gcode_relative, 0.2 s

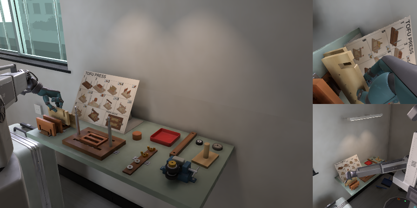R 555 536 113, 5 -49 -87, 99 10 0, 8, tips 16 36 122, 23 59 122, 6 58 123, -8 29 68, -16 30 59. Base. Camera -30 -585 597, 74 57 -36, 61 -79 2

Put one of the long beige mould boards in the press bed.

G91 G1 X9.9 Y-15.8 Z46.2 A0.0 B0.0 C0.0 S0.0
M100 (ring) 0.1 0.0 -1.5
M100 (little) -0.2 0.4 -1.1
